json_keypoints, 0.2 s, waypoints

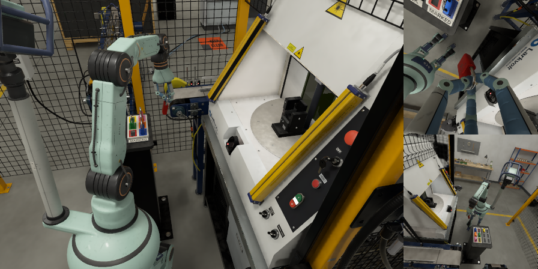R 433 -62 261, -9 -13 -99, 42 -90 8, 2, tips 0 -2 145, 10 8 147, -11 8 147. Base. Camera -564 -414 929, 75 14 -64, 20 -98 2
{"arm": {"points": [443.5, -46.2, 379.2, 428.0, -52.1, 259.8, 437.5, -72.4, 261.7], "thumb": [0.0, -1.7, 144.7], "index": [10.2, 7.9, 147.0], "middle": [-10.6, 7.7, 147.0]}, "base": [0.0, 0.0, 0.000]}

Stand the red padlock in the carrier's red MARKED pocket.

{"arm": {"points": [454.1, -6.0, 366.2, 431.1, -1.7, 248.0, 440.1, -20.8, 247.5], "thumb": [0.0, 2.7, 142.0], "index": [10.0, 6.2, 146.7], "middle": [-9.7, 6.1, 146.7]}, "base": [0.1, -0.2, 0.000]}
